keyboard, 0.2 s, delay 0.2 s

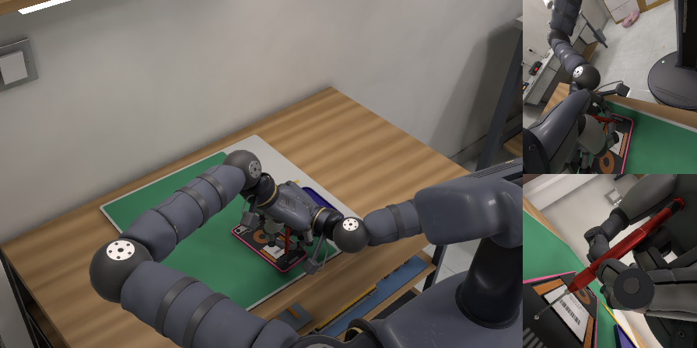R 26 960 977, -51 64 58, -65 -73 23, 0, tips 35 65 102, 20 42 63, 5 40 64, -10 38 59, -22 37 55. L 76 944 849, -5 100 4, -100 -5 1, 0, tips 19 -34 106, 20 -53 108, 7 -46 62, -10 -43 56, -22 -42 51. Base. Camera 1796, 2 66 75, 100 -2 0

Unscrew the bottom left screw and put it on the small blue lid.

L> r4 e1 x1
